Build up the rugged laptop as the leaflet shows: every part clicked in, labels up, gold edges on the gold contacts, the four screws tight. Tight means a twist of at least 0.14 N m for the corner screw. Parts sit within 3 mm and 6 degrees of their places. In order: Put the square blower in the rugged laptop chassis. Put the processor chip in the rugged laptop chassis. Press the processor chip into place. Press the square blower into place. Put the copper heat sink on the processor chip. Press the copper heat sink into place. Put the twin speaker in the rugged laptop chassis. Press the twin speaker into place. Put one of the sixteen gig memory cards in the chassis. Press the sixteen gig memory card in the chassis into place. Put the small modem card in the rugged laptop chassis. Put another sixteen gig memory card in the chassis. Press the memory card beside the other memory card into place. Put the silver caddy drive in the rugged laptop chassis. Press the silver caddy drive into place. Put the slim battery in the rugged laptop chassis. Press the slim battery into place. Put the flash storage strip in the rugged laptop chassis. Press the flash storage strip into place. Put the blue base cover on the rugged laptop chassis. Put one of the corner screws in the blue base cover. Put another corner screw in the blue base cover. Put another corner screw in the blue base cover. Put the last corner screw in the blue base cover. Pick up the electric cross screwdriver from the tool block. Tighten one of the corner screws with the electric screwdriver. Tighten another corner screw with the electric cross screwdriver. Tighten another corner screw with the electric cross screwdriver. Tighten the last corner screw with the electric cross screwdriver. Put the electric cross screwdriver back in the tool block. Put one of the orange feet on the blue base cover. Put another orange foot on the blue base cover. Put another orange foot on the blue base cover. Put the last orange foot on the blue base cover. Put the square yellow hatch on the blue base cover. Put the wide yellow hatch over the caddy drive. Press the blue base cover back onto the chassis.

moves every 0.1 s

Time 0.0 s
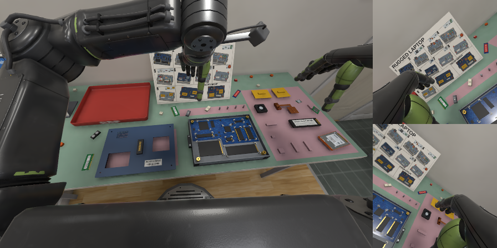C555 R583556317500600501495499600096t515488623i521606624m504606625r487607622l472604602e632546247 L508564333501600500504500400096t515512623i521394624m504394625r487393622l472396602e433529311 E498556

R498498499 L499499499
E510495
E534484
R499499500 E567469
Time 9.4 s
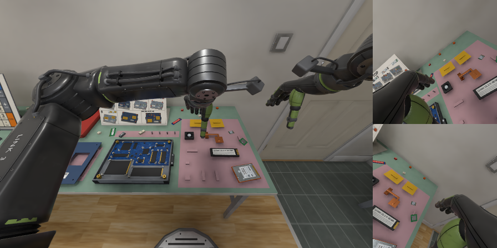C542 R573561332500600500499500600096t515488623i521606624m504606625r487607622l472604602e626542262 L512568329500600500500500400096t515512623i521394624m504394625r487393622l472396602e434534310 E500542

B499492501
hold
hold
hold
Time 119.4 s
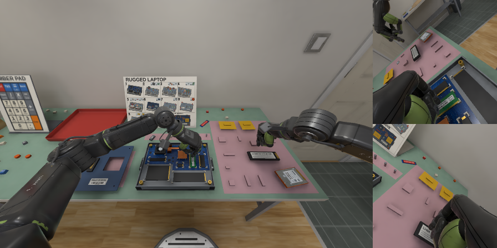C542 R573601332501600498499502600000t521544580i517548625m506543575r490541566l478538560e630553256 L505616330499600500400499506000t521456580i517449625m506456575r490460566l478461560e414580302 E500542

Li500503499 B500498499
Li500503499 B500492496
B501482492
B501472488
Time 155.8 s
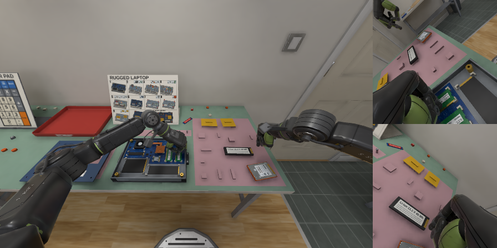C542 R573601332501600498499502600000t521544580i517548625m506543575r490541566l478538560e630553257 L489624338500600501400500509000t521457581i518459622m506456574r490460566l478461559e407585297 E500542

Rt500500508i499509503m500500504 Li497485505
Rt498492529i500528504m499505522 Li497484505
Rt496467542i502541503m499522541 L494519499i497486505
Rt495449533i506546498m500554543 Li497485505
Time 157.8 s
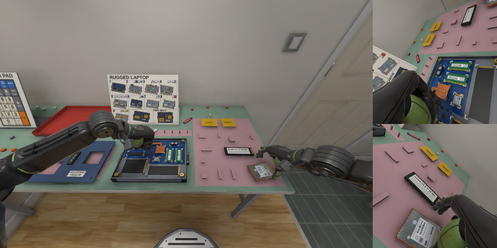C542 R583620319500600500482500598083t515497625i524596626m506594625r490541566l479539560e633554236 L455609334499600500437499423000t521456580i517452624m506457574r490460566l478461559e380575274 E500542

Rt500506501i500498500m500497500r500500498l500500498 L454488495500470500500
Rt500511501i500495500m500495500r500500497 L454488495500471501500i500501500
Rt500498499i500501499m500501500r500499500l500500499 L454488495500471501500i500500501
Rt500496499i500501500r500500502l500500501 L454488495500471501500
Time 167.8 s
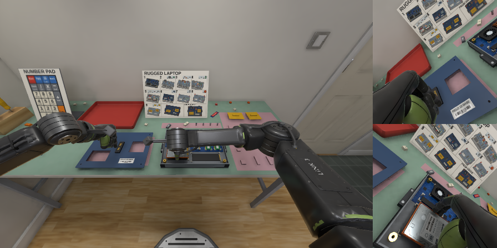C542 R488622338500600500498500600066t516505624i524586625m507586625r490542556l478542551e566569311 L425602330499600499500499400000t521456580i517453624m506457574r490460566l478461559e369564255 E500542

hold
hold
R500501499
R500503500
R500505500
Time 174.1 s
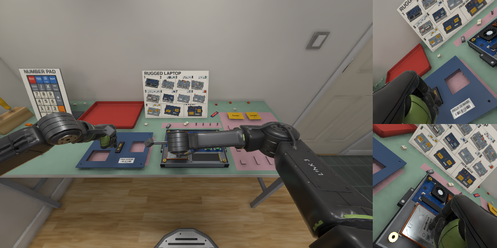C542 R487624338499600501498499600000t521544580i517548624m506544574r490540566l478539560e566570311 L425602331499600499500499400000t521456580i517453624m506457574r490460566l478461559e369564255 E500542

R501487494498500499500
R501476497i500503501
R500479499i500497499
Ri501496499
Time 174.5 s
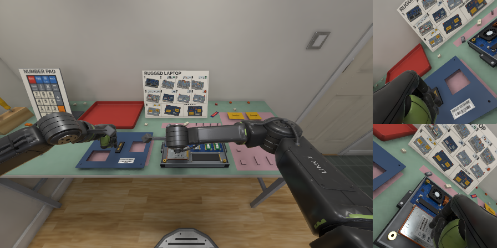C542 R488617337500600500498500600000t521544580i517552626m506544574r490540566l478539560e566566312 L425601331499600499500499400000t521456580i517453624m506457574r490460566l478461559e369564255 E500542

hold
hold
R501499499t500500502i500502500
Rt499498518i499517504m499501512
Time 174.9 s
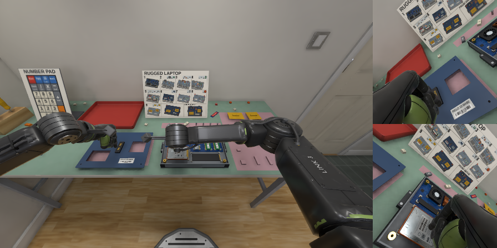C542 R487617337500600500498500600000t521544582i517549625m506544575r490540566l478539560e566566312 L425602331499600499500499400000t521456580i517453624m506457574r490460566l478461559e369564255 E500542

Rt497481538i501537504m499511533
Rt495458540i505550500m499541546
Rt496449524i507541496m501554537l501500500
Ri505525495m501547516
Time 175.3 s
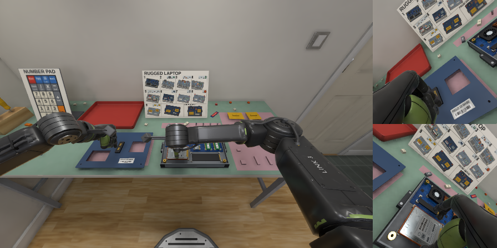C542 R488617337500600500498500600080t516499625i522598627m505589626r490540566l478539560e566566312 L425602331499600499500499400000t521456580i517453624m506457574r490460566l478461559e369564255 E500542

Rt499483498m501527502
Rt499493498
hold
R506499500t500510501i500492501m500492500
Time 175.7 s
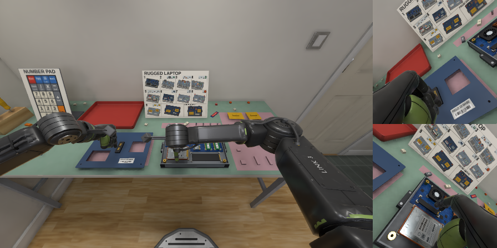C542 R488617337500600500498500600096t515488623i523605624m506606625r490540566l479539560e566566312 L425602331499600499500499400000t521456580i517453624m506457574r490460566l478461559e369564255 E500542

R526499504t500516501i500488501m500488500
R545499508t500514501i500489500m500488500
R555499509t500511500m500488500
R555499509t500505500i501492499m500488500e551500481
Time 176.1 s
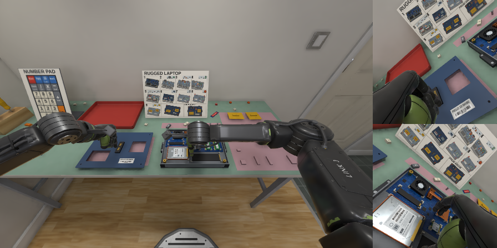C542 R506617341500600500498500600069t515506625i523592625m506589625r490540566l479539560e581564308 L425601331499600499500499400000t521456580i517453624m506457574r490460566l478461559e369564255 E500542

R554499509t500505500i501490500m500495500
R553499510t500504500i500495500m500495500
R554499510500501500500t500501500m500499500
R554499509t500508500i499497500m500495500r500501499l500500499
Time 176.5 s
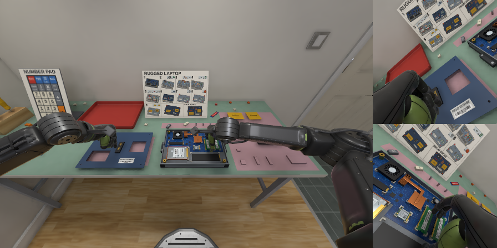C542 R529617346500600500499500600059t515510625i523585625m506583625r490540566l479539560e601563298 L425602331499600499500499400000t521456580i517453624m506457574r490460566l478461559e369564254 E500542

R554499509t500499500i500499500m500499500r500501500l501500500
R554499510t500511499i500494500m500494499r500500499l500500499
R553499510500500501500t500498500i501500500m500501500r500500501l500500501
R554499509
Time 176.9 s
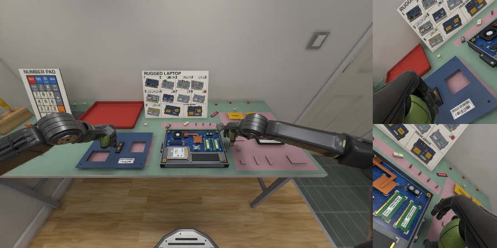C542 R552617351500600500499500600051t515515624i524581625m506580625r490540566l478539560e615561284 L424602331499600499500499400000t521456580i517453624m506457574r490460566l478461559e369564254 E500542

R554499509500501500500i500502500
R553498510l501500500
R553498510
R553499509
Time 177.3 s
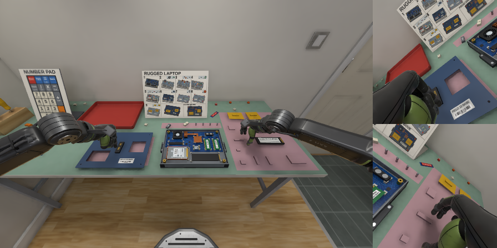C542 R576617356500600499500501600056t515511625i524582625m506582625r490540566l479539560e623560273 L424602331499600499500499400000t521456580i517453624m506457574r490460566l478461559e369564255 E500542

R554499509501501501500
R553499510
R553499510
R552499509e504495492
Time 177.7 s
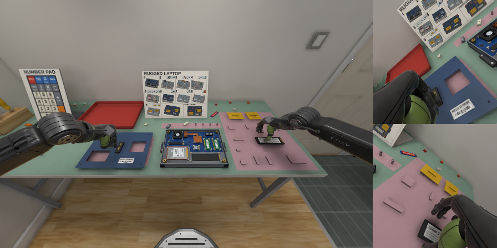C542 R599617361500600500501500600056t515511625i524582625m506582625r490540566l479539560e627559266 L424602331499600499500499400000t521456580i517453624m506457574r490460566l478461559e369564255 E500542

R549503508
R541506507
R524505504
hold
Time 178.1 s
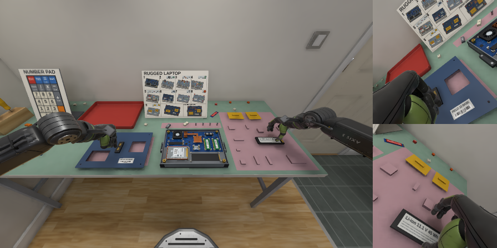C542 R613619363500600500501500600056t515511625i524582625m506582625r490540566l479539560e627558265 L424601331498600499500499400000t521456580i517453624m506457574r490460566l478461559e369564255 E500542

hold
hold
hold
hold
R499499498
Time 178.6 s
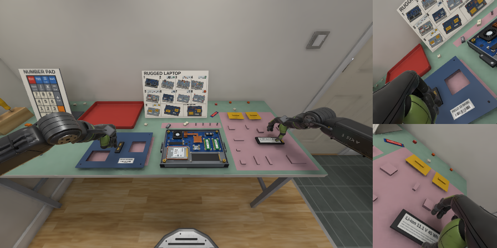C542 R613619363500600500501500600056t515511625i524582625m506582625r490540566l479539560e627558265 L424601331498600499500499400000t521456580i517453624m506457574r490460566l478461559e369564255 E500542

hold
hold
R499500499
R499507499
R499514498500499500500
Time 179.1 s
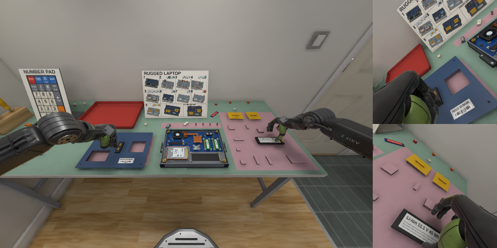C542 R612621363500600500501500600056t515511625i524582625m506582625r490540566l479539560e627559265 L424601331499600499500499400000t521456580i517453624m506457574r490460566l478461559e369564255 E500542

R499517498
R499516499
R499513499
R499509499
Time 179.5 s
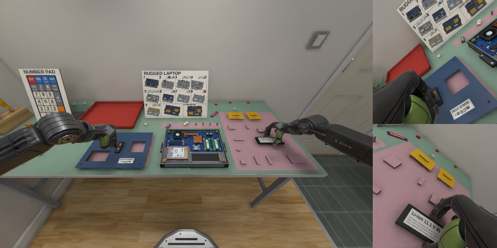C542 R612628363500600500500500600056t515511625i524582625m506582625r490540566l479539560e627561266 L424601331498600499500499400000t521456580i517453624m506457574r490460566l478461559e369564255 E500542

R500505499
R500500499
hold
hold
hold
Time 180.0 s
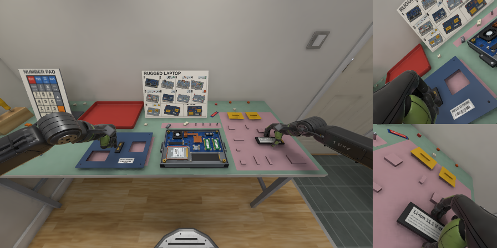C542 R612629363500600500500500600056t515511625i524582625m506582625r490540566l479539560e626561266 L424601331498600499500499400000t521456580i517453624m506457574r490460566l478461559e369564255 E500542

hold
Rt500505500i500495500m500495500
hold
Rt500505500i500495500m500495500
Rt500504500i500495500m500495500
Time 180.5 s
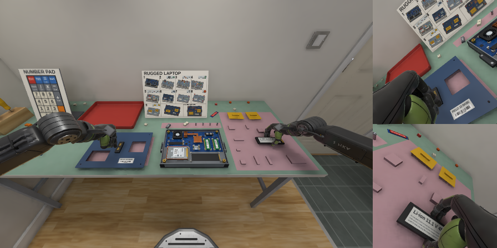C542 R612629363500600500500500600046t515516625i524577625m506577625r490540566l479539560e626561266 L424601331498600499500499400000t521456580i517453624m506457574r490460566l478461559e369564255 E500542

Rt500504500i500495500m500495500
Rt500499500i500495500m500495500
Rt500505499i500498499m500498499
Rt501517497i499493499m500494498r500500497l500500498
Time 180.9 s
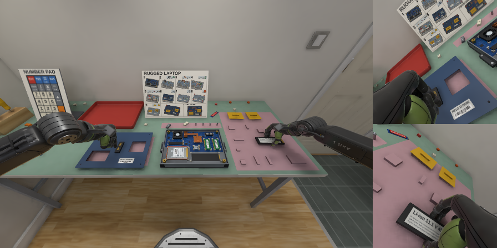C542 R612629363500600500500500600043t515516625i524574625m506574625r490540566l479539560e626561266 L424601331498600499500499400000t521456580i517453624m506457574r490460566l478461559e369564255 E500542

Rt502529493i499489497m500490496
Rt502530492i499487497m500488496r500500497l501500497
Rt502530492i499485497m500486496r500500497
Rl501500497
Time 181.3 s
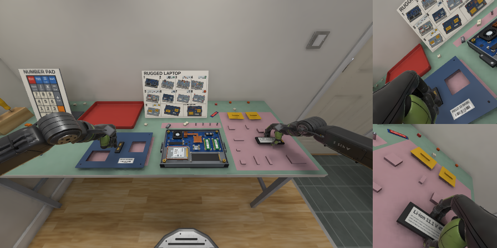C542 R612629363500600500500500600040t515519624i524574625m506574625r490540562l479539557e626561266 L424601331498600499500499400000t521456580i517453624m506457574r490460566l478461559e369564255 E500542

Rm499485496r500500497
Rt503529492r500500497l500500498
Rl500500498
R500496499r500501497l500500498
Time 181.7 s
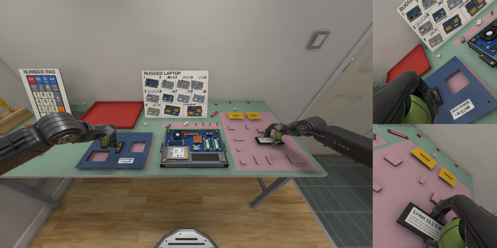C542 R612629363500600500500500600040t515518624i524573625m506574625r490540559l479540554e626561266 L424601331498600499500499400000t521456580i517453624m506457574r490460566l478461559e369564255 E500542

R500490499
R496479499l500501498
R490467497
R478467493500499500500r500501499
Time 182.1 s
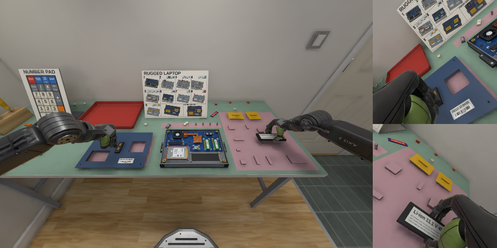C542 R609620362500600500500500600040t515518624i524574625m506574625r490541557l478540552e627559264 L424601331498600499500499400000t521456580i517453624m506457574r490460566l478461559e369564254 E500542

R461480488
R450493484r499501499l500501499
R446498483
R446498483
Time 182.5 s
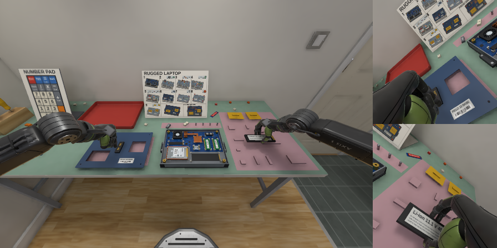C542 R588617355500600500499500600040t515518624i524574625m506574625r490542556l478541551e627558264 L424601331498600499500499400000t521456580i517453624m506457574r490460566l478461559e369564255 E500542

R446499483e494498514
R447499483e492500517
R446498483e489504521
R446499483500500499500e486506525
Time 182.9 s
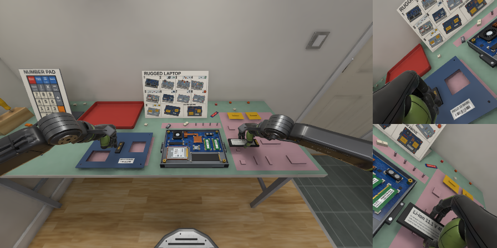C542 R565617348500600500499500600040t515518624i524574625m506574625r490542556l478541551e624559271 L424602331498600499500499400000t521456580i517453624m506457574r490460566l478461559e369564255 E500542

R447499483500499499500e483505528
R446498484e479505531
R447499484e475505533
R447499483
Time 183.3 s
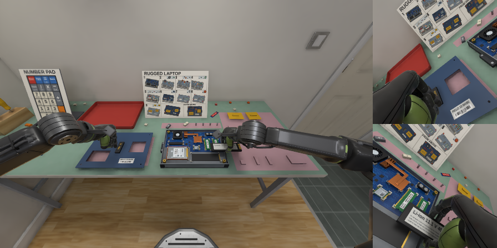C542 R542617341500600501498499600040t515518624i524574625m506573625r490542556l478541551e615562284 L424602331498600499500499400000t521456580i517453624m506457574r490460566l478461559e369564255 E500542

R447499483
R451503484
R459513487
R473515491
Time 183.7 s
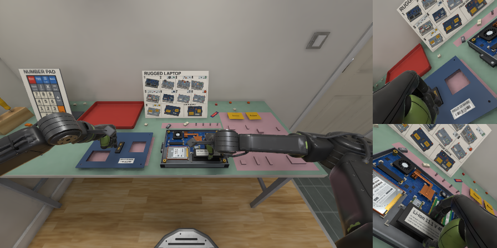C542 R522621335500600500498500600040t515518624i524574625m506573625r490542556l478541551e601566297 L425602331499600499500499400000t521456580i517453624m506457574r490460566l478461559e369564254 E500542

R489507495500499500500
R498500498
hold
hold
hold
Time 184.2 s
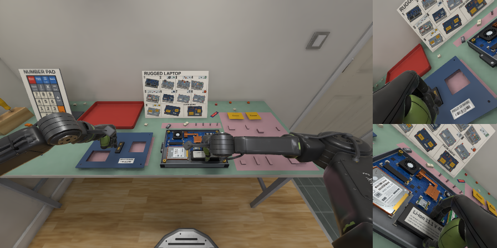C542 R520622334500600500497500600040t515518624i524574625m506573625r490542556l478541551e598568299 L425602331499600499500499400000t521456580i517453624m506457574r490460566l478461559e369564254 E500542

hold
R502499500
hold
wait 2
R501500499
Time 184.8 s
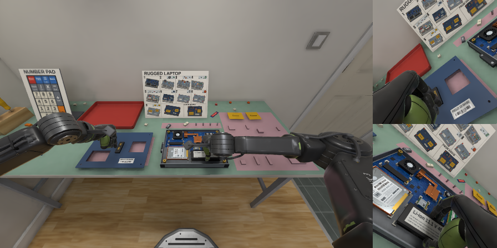C542 R521622334500600500497500600040t515518624i524574625m506573625r490542556l478541551e598568299 L425602331499600499500499400000t521456580i517453624m506457574r490460566l478461559e369564254 E500542

R501502499
R501503499
R501503499
hold
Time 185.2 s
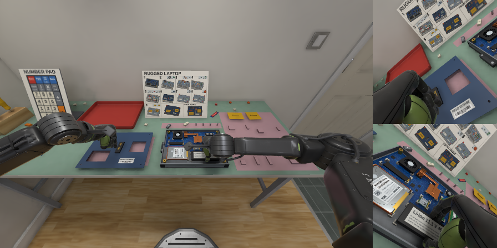C542 R521624334500600500497500600040t515518624i524574625m506573625r490542556l478541551e599568298 L425602331499600499500499400000t521456580i517453624m506457574r490460566l478461559e369564254 E500542

hold
hold
R501499500
R501501500
R501502500500499500500
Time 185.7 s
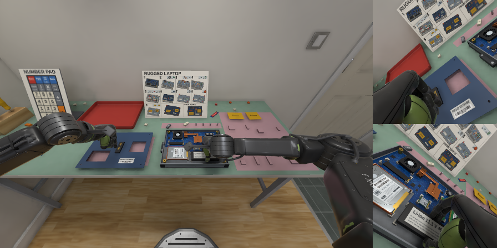C542 R521624335500600500497500600040t515518624i524574625m506573625r490542556l478541551e599569298 L425602331499600499500499400000t521456580i517453624m506457574r490460566l478461559e369564254 E500542

R500503499
R501503499
hold
R501501500
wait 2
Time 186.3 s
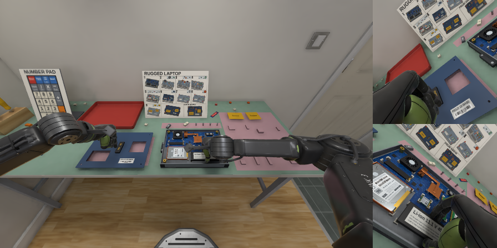C542 R521625335500600500496499600040t516518624i524573625m506573625r490542556l478541551e599569298 L425602331499600499500499400000t521456580i517453624m506457574r490460566l478461559e369564255 E500542

R501500500t501516497i499493499m500493498r500501500
Rt500501500i500500501m500499500r500500499
Rt500498500i500502500m500502500r500499500
Rt500497500i500504500m500504500r500499500
Rt500495500i500508500m500508500r500499502l500499501
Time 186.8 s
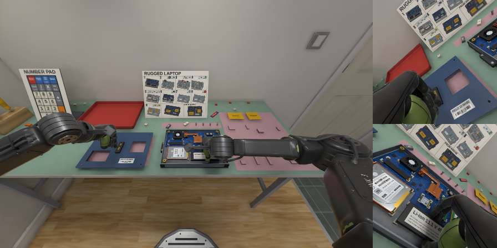C542 R521625335500600500496500600046t516514625i524576626m506574625r490541556l478541551e599569298 L425602331499600499500499400000t521456580i517453624m506457574r490460566l478461559e369564255 E500542

Ri500506500m500509500r500499506l500499503
Rt499498500m501510501r500499505l501497504
Rm501510501l501499505
Rm501511502r500501504
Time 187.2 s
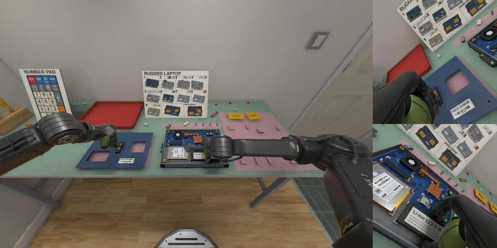C542 R521625335500600500497500600050t516514625i524581626m506577624r490540561l478539556e599569298 L425602331499600499500499400000t521456580i517453624m506457574r490460566l478461559e369564255 E500542

Rm501511502r500500504l501500503
Rm501512502r500501503l500500502
Rt499497500r500500502l500500502
R500499500m501513502
R500497500t499496500m501514502
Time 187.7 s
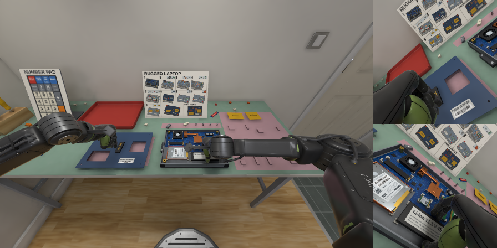C542 R521625335500600500497500600050t515515624i524581626m506578625r490541565l478539559e599569299 L425602331499600499500499400000t521456580i517453624m506457574r490460566l478461559e369564255 E500542

R500493498m501514501
R501487494t499495500m501514501
R501488492
Rm500495500
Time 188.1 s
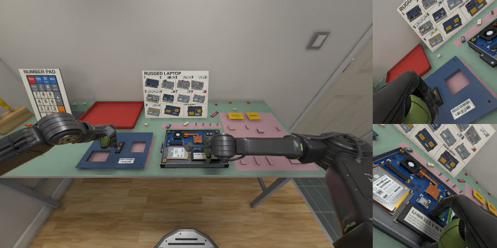C542 R521622333500600500496500600060t514511624i524581626m507591626r490541566l478539559e599567298 L425602331499600499500499400000t521456580i517453624m506457574r490460566l478461559e369564254 E500542

Rt501501500m499491500
R501499499t501502500m499491499
hold
Rt505504500i500503500
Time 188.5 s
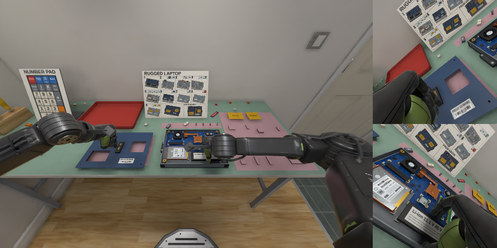C542 R521621332500600500496500600055t515512624i524581626m506582625r490541566l478539559e599567298 L425602331499600499500499400000t521456580i517453624m506457574r490460566l478461559e369564254 E500542

Rt530519498i501519498m500511502r500499507l500500501
Rt550541486i502541489m500535500r499507532l500499514
Rt548560469i502547480m499555489r494547553l493521541
Rt518568456i501540476m498555477r494592533l482565537
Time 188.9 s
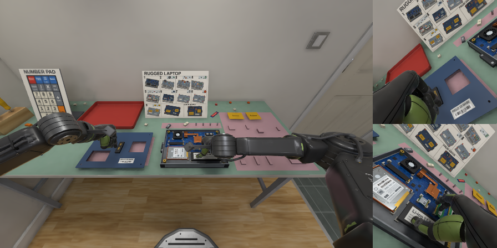C542 R521621332500600500496500600054t566549612i526620616m506617625r489549602l479540578e599567298 L425602331499600499500499400000t521456580i517453624m506457574r490460566l478461559e369564255 E500542

Rt488555462i500521483m498535478r494590501l482578512
Rt487529478i500510490l487556488
Rt494507495i499500500m500503496l497520488
Rt500492506i494478518m499478515r500495504l499503497
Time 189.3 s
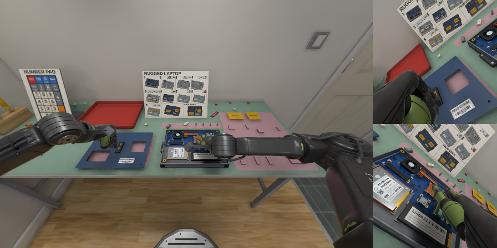C542 R521621332500600500496500600031t561601575i526642599m504651604r483638604l460616591e599567298 L425602331499600499500499400000t521456580i517453624m506457574r490460566l478461559e369564254 E500542

Rt494479513i491445530m499431520r502457517l502484509
Rt482466512i492420522m501402488r505414498l511441507
Rt470458501i497431507m503421458r506416460l516426479
Rt469463493m503463457r505450451l513446459
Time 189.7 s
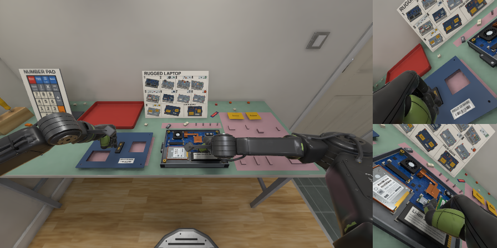C542 R521621332500600500496500600000t543568588i516564628m505552600r488553602l469557597e599567298 L425602331499600499500499400000t521456580i517453624m506457574r490460566l478461559e369564254 E500542

Ri501486497m501492479
Rt491492496i500495499m500498493l503498485
Rt497498498i500498499m500500495r500500494l501500495
R501502499t498498499i500498499m500500496
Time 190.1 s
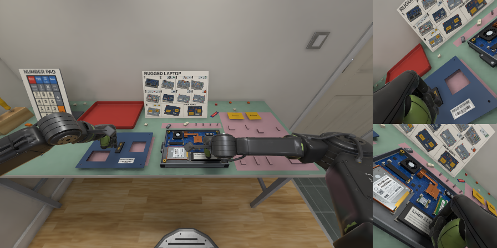C542 R521621332500600500496500600000t523546581i517549625m506543577r490540570l477538561e599567298 L425602331499600499500499400000t521456580i517453624m506457574r490460566l478461559e369564254 E500542

R501507499t498498499r500501496
R501511499t499499499
R500513499500500500500
R500515498i499504502
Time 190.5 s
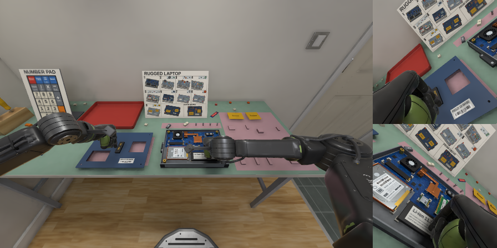C542 R521624333500600501497499600000t521544580i518545623m506543575r490541566l477539559e599569298 L424602331499600499500499400000t521456580i517453624m506457574r490460566l478461559e369564255 E500542

R500517496i499504502
R501517496i499505502
hold
R502517495i499508503
